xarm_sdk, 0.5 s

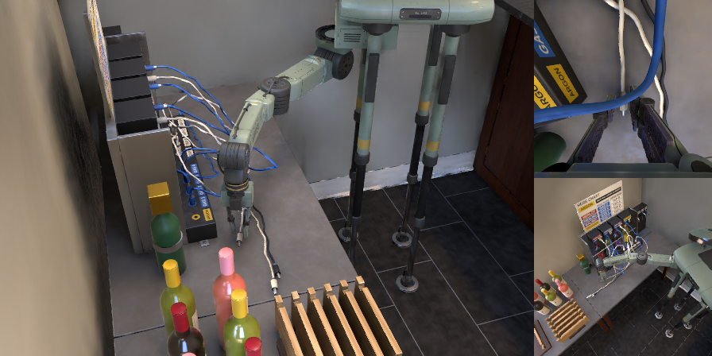R 473 678 817, 0 4 -100, -100 -3 0, 23. Base. Camera 244 1830 1924, 10 -78 -62, -99 -10 -3
arm.set_servo_cartesian([472.6, 678.0, 817.4, -179.9, 2.5, -88.1])
arm.set_gripper_position(160)
base.move(0.0, 0.0, 0.0)

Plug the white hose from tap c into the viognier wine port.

arm.set_servo_cartesian([472.5, 678.1, 800.6, -179.8, 2.6, -88.0])
arm.set_gripper_position(146)
